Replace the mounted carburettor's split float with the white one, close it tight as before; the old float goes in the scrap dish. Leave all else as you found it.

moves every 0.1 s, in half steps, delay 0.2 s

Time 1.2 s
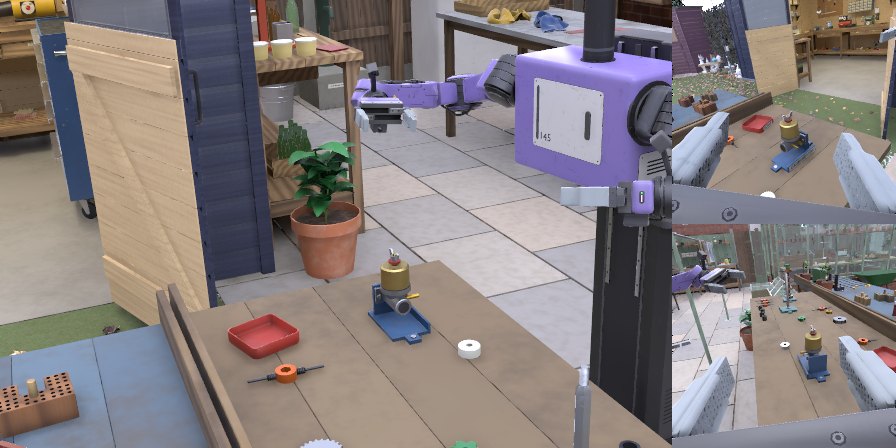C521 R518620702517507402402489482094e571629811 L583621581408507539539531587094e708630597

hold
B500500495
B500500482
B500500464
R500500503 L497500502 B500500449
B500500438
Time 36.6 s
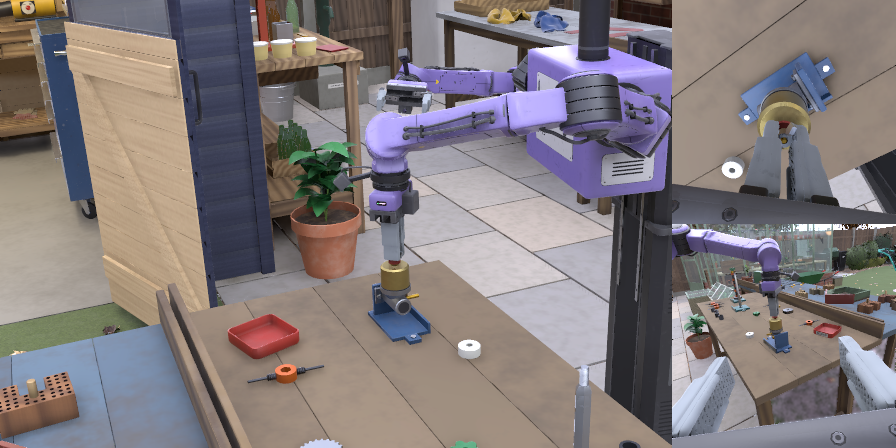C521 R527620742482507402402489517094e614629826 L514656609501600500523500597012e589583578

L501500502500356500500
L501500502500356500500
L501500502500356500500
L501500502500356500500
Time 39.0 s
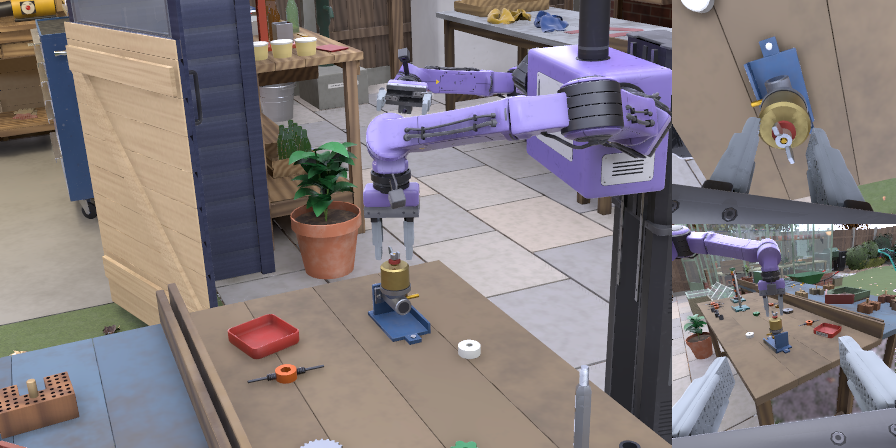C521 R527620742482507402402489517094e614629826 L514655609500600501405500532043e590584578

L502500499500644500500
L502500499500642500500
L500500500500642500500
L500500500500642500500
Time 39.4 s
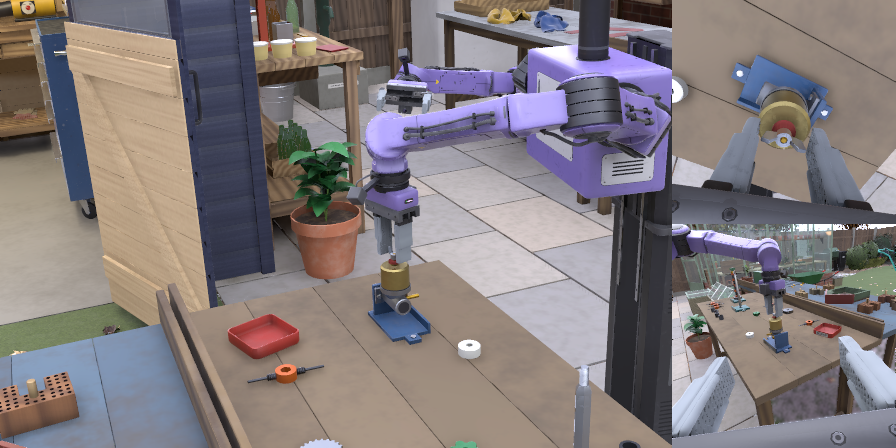C521 R527620742482507402402489517094e614629826 L514656609501600500460500592043e590584578

L500500500500644500500
L500500500500618500500
L500500500500574500500
L500500500500534500500
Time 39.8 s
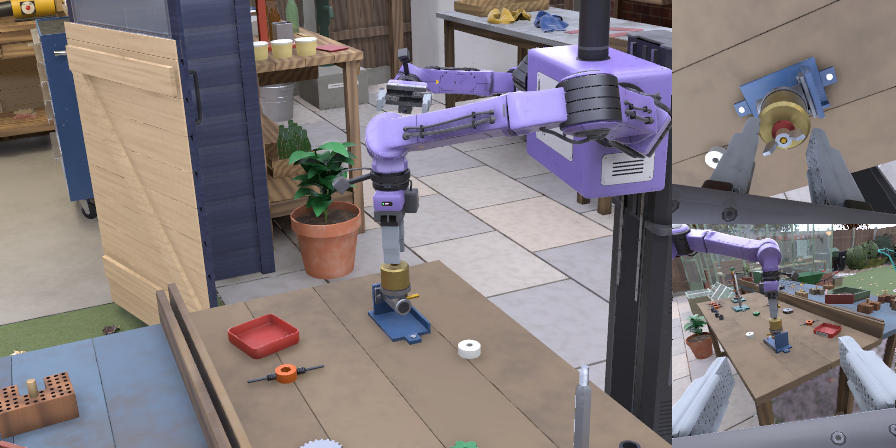C521 R527620742482507402402489517094e614629826 L514656609501600500538500593043e589583579

hold
L500500500500502500460
L500498500500500500460
L500498500500500500472
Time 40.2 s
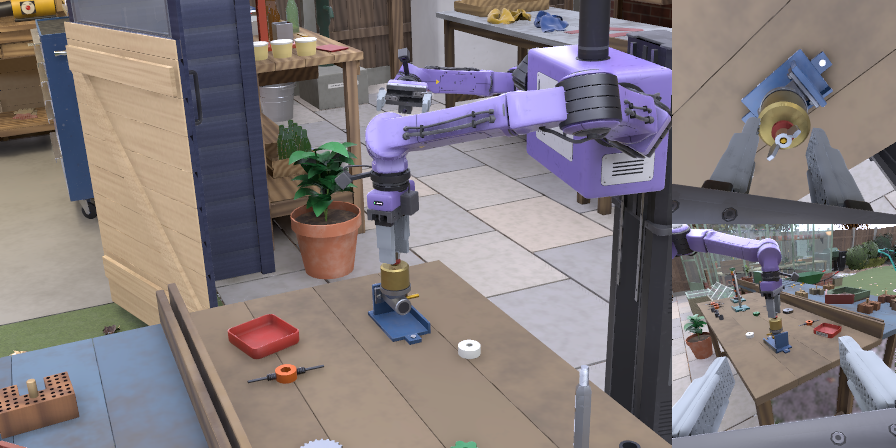C521 R527620742482507402402489517094e614629826 L514656609501600499551500586028e589583579

hold
L501498502500476500500
L501498502500432500500
L501498502500394500500
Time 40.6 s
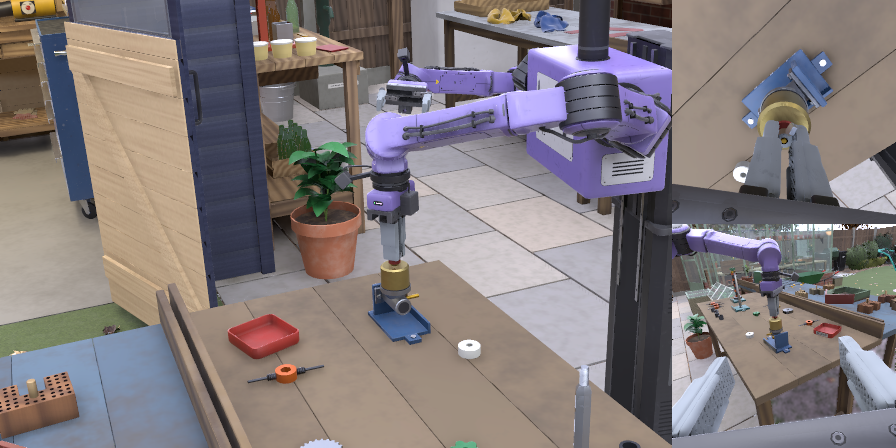C521 R527620742482507402402489517094e614629826 L514656609501600499549500587012e589583579

L501498502500370500500
L500498500500364500500
L500498500500360500500
L500496500500360500500
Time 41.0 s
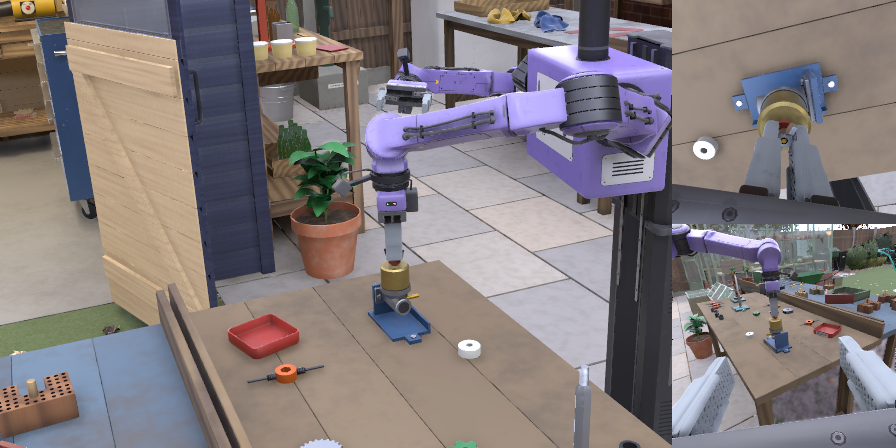C521 R527620742482507402402489517094e614629826 L514656609501600500485500599012e589583578

L500496500500360500500
L500496500500360500500e502512493
L500496500498360501500
L500496500498360501500
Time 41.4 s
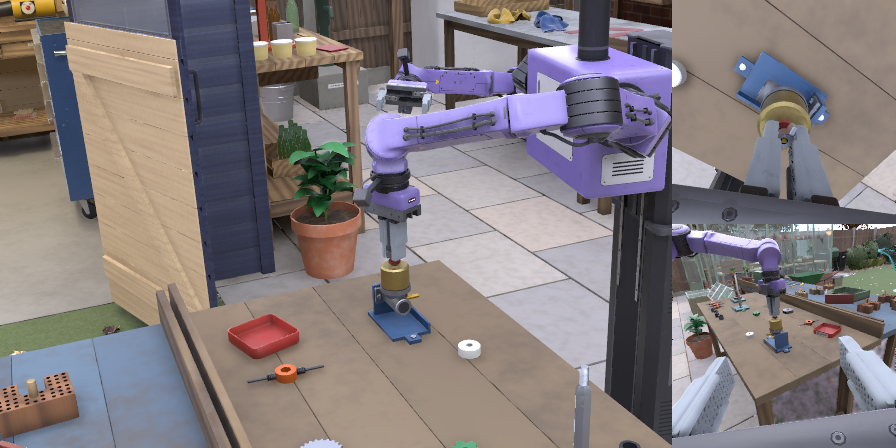C521 R527620742482507402402489517094e614629826 L514656609501600501418500557012e590584578

L500496500500362500500
L500496500500360500500
L500496500500360500500
L500496500500360500500
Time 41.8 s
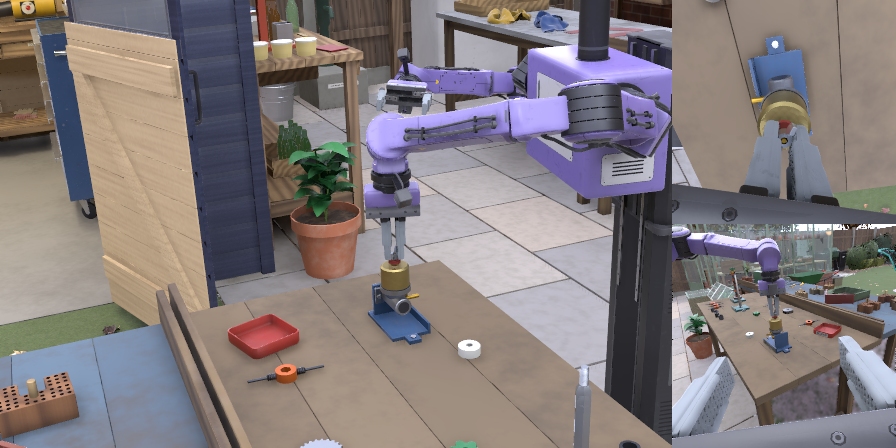C521 R527620742482507402402489517094e614629826 L514656609500600501402500481012e590586577

L500494500500360500500
L500494500500384500500
L503498500499428498500
hold
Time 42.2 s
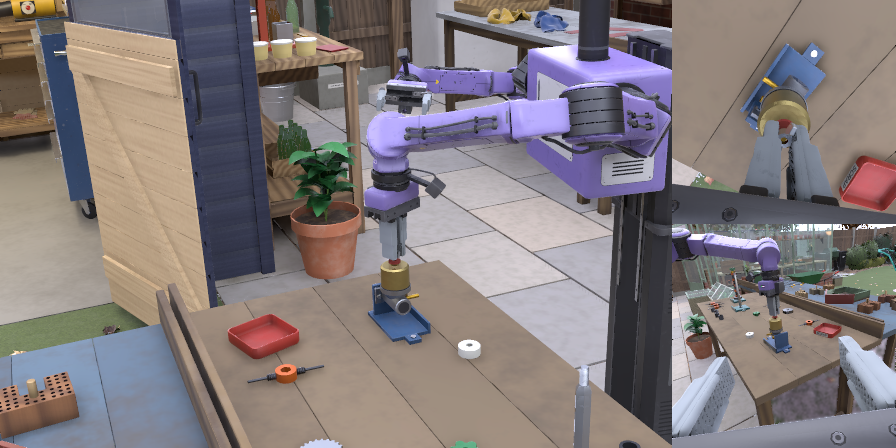C521 R527620742482507402402489517094e614629826 L513655609499600500444500417012e590587576

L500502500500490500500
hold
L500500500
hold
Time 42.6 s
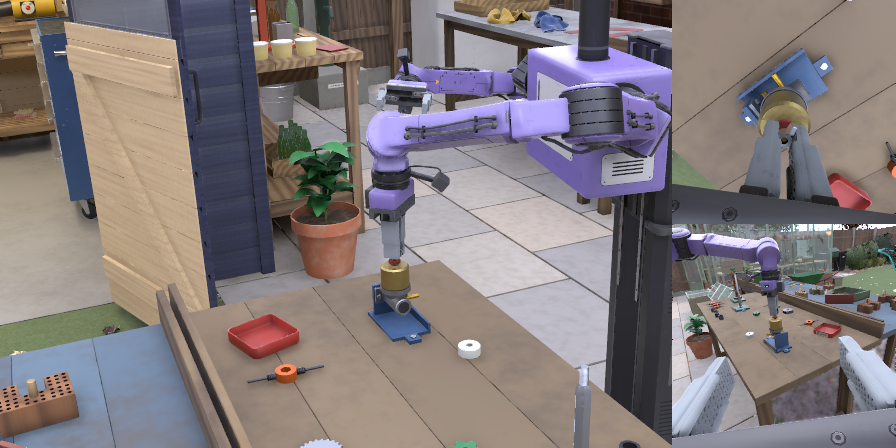C521 R527620742482507402402489517094e614629826 L514655609499600500456500410012e590587576

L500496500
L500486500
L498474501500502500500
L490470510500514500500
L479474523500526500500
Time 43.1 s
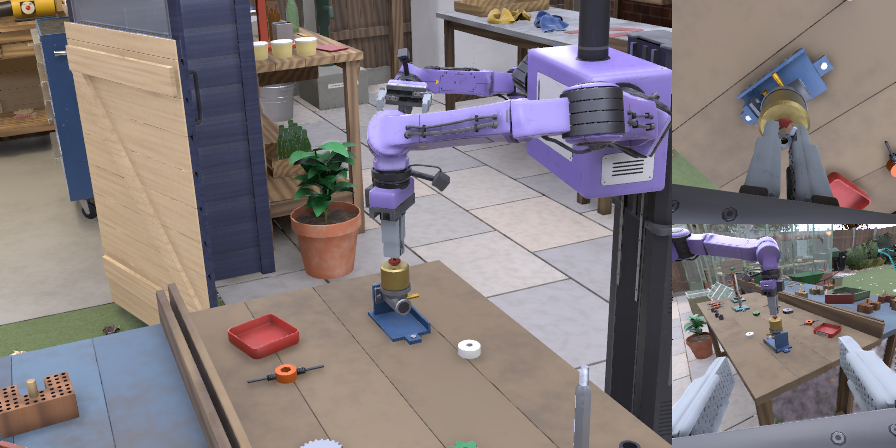C521 R527620742482507402402489517094e614629826 L513653609499600500456500410012e590586576

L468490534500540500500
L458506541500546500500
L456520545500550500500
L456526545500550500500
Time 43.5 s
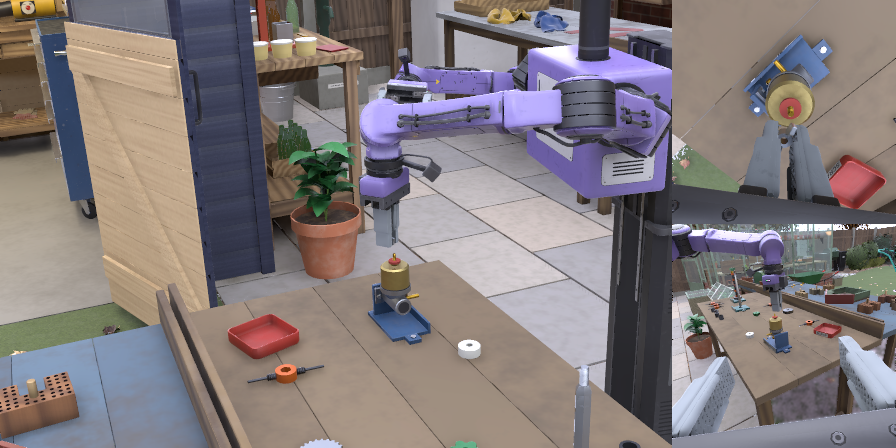C521 R527620742482507402402489517094e614629826 L509651614500600500440500420012e586584581

L457530543500550500500
L459532542500550500500
L458534541501550502500
L459538539501550502500
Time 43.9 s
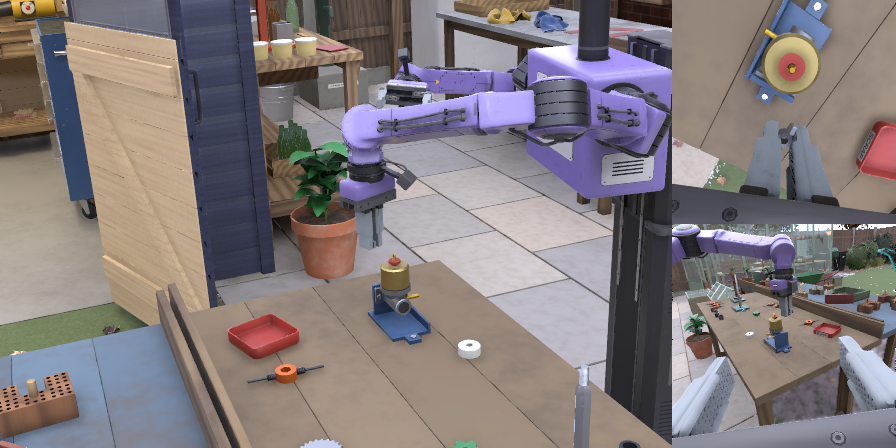C521 R527620742482507402402489517094e614629826 L502655621500600500419500441012e577586587

L461540538501550502500
L463542537500550500500
L464544536500550500500
L466546535498550501500
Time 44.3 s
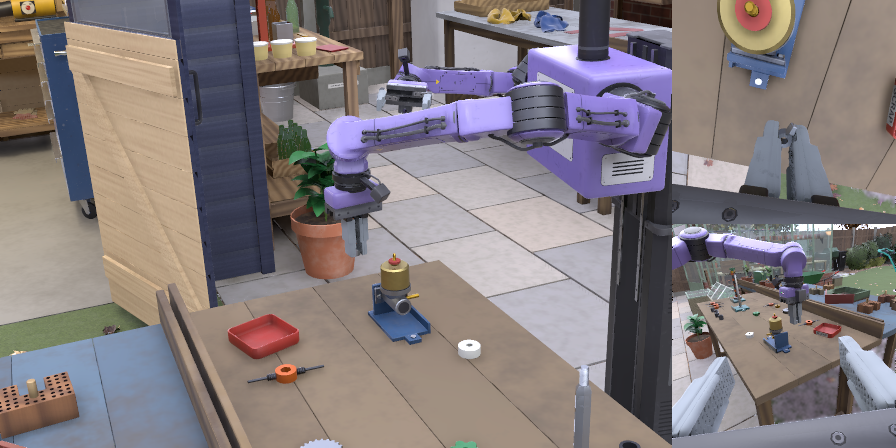C521 R527620742482507402402489517094e614629826 L495662627500600501406501466012e570590594

L468550534500550503500
L470552530501550502500
L474556526501550502500
L476558522500548500500
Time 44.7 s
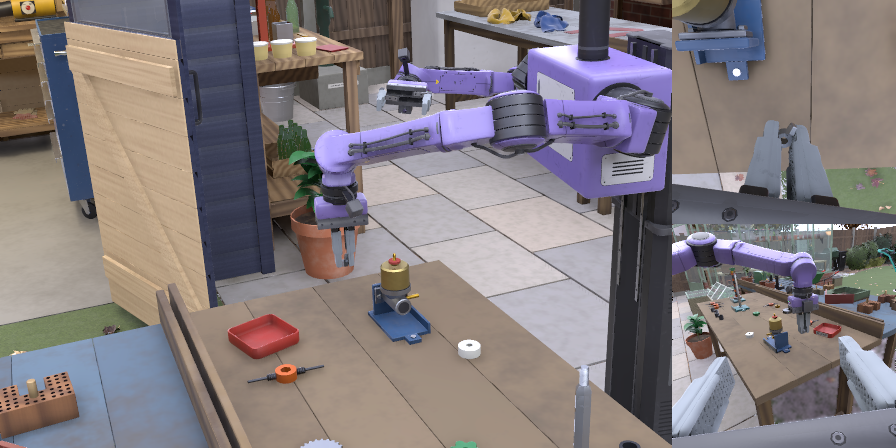C521 R527620742482507402402489517094e614629826 L489670633500600500400500495012e564595601

L483560517500548500500
L488560511500544500500
L495560506501530502500
L498556501500516503500
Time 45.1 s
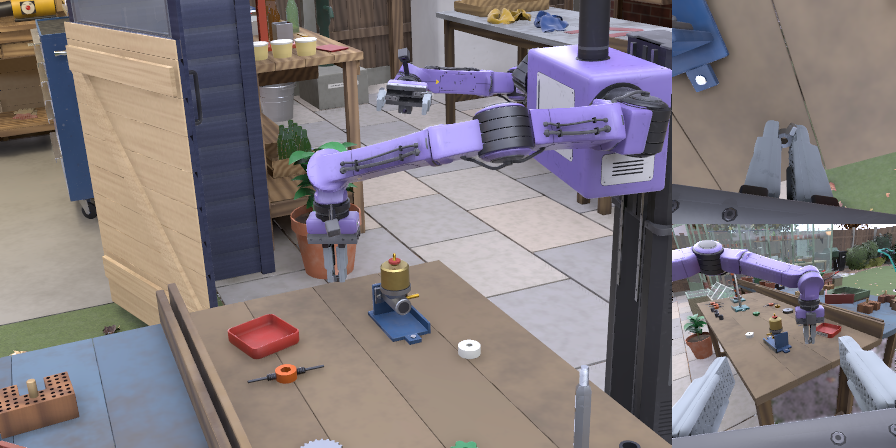C521 R527620742482507402402489517094e614629826 L486680636501600501403501523012e561602607

L500546500
L500530500
L501516502500500500500
L500506500
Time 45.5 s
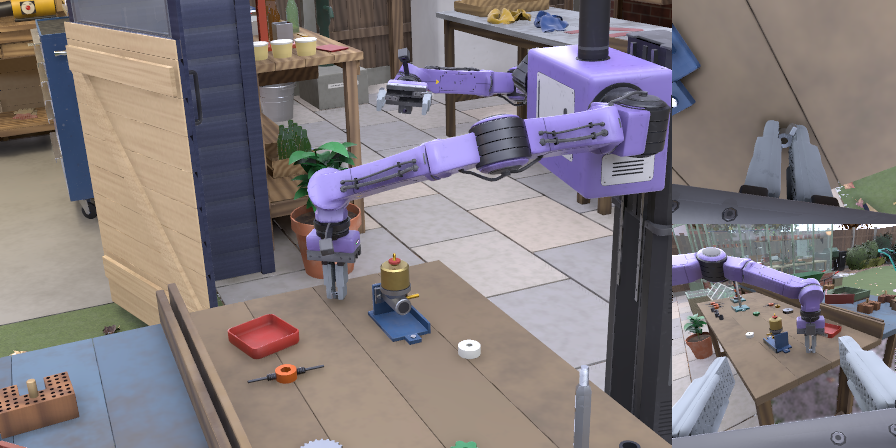C521 R527620742482507402402489517094e614629826 L486688636500600500405500530012e560606608

L500502500
hold
hold
L500500500500500500524
hold
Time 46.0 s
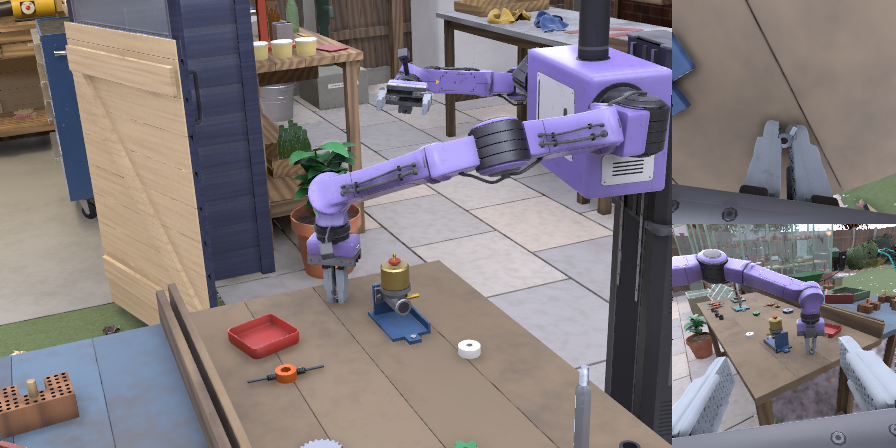C521 R527620742482507402402489517094e614629826 L486689637500600500405500530012e560607608

hold
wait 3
L500476500
L502452499498502501500
L501432494495512506500
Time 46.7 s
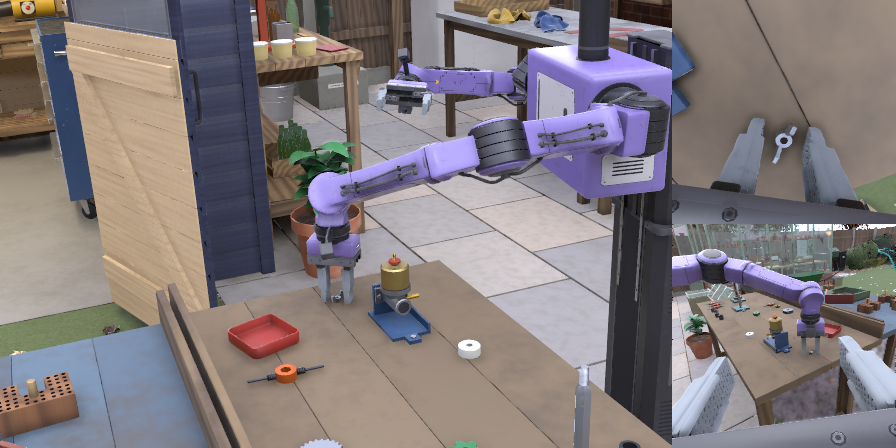C521 R527620742482507402402489517094e614629826 L486689637500600500405500530036e560606608

L506426491488524511536
L510424483485532516500
L515424477483536517500
L520426470483538517500
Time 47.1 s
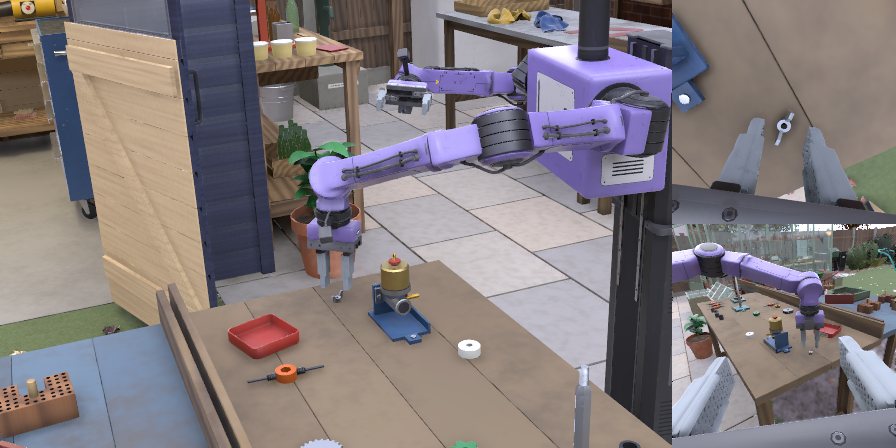C521 R527620742482507402402489517094e614629826 L486678636496600497407497537060e563598604

L527430466481538519500
L530434463481540519500
L533438461481538519500
L537442459481538519500
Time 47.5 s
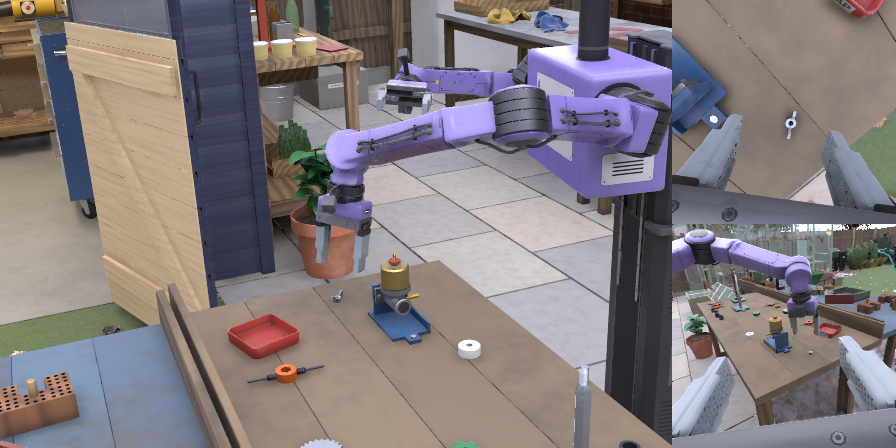C521 R527620742482507402402489517094e614629826 L490666631483598489418492557072e570588595

L540444456481538519500
L542448452481538519500
L544452451481538519500
L545458450483538517500
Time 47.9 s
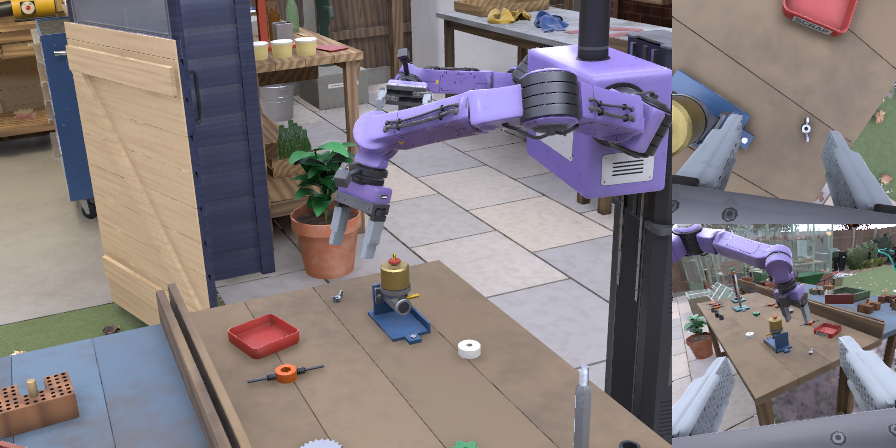C521 R527620742482507402402489517094e614629826 L496656624469594484434491575072e581581586

L548466450483540517500
L551480448481540519500
L550498449483538520500
L539524459483538520500
